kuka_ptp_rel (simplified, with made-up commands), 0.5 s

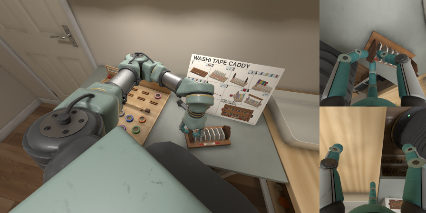R joints 84 94 -84 124 -125 108 86, 303 -470 150, 0 0 -100, 0 100 0, 142, tips 0 -82 147, 71 41 147, -71 41 147. L joints 74 36 -84 132 -145 113 73, 370 113 90, 8 -7 -99, 96 27 6, 23, tips 0 19 146, 18 -11 146, -16 -10 147. Torso joints 366. Base. Head 42 52. Camera 81 49 594, 46 41 -78, 66 -75 0

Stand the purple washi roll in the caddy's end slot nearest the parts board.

L: PTP_REL {A1 3.23, A2 -0.19, A3 2.36, A4 0.93, A5 3.55, A6 2.43, A7 -0.18}
L: GRIP(24.1)
